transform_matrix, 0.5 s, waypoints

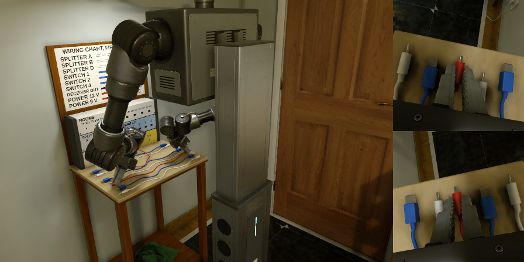R 394 -214 26, 0 -57 -82, -100 -1 0, 11. L 394 209 26, 2 57 -82, 100 -3 0, 11. Base. Camera -638 748 656, 66 -67 -35, -72 -70 -3
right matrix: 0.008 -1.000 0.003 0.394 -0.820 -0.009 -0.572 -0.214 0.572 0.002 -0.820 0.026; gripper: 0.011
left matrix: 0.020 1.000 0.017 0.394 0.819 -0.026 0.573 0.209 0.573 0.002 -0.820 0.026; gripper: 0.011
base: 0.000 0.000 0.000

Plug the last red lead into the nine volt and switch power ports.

right matrix: 0.431 -0.852 0.298 0.428 -0.697 -0.524 -0.489 -0.207 0.573 0.002 -0.820 0.101; gripper: 0.000
left matrix: 0.451 0.834 0.318 0.429 0.686 -0.552 0.474 0.202 0.571 0.004 -0.821 0.104; gripper: 0.000
